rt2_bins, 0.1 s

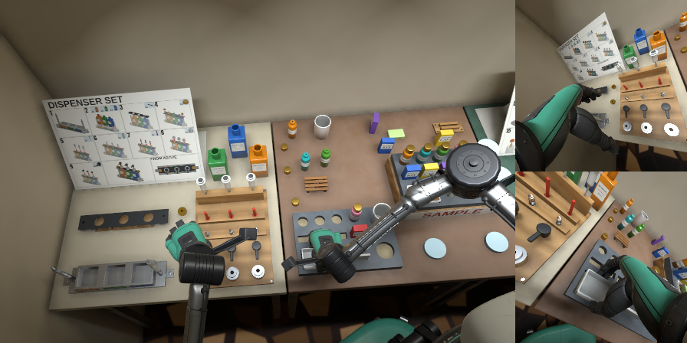R 426 40 49, -10 5 -99, 87 -48 -11, 52, tips 15 13 124, 24 80 126, 6 79 125, -10 43 56, -22 41 51. L 538 295 242, 1 1 -100, -100 0 -1, 96, tips 15 12 123, 21 -106 124, 4 -106 125, -13 -107 122, -28 -104 102. Base. Camera 216 294 1056, 45 -22 -87, -53 -84 -6

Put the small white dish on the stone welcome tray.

0 128 128 127 128 128 128 158 128 129 128 127 127 128 128 127 128 128 128 128 128 128 128 128 128 128 128 128 128 0 128 128 128 128 128 128 128 128 128 128 128 128 128 128 128 128 128 128
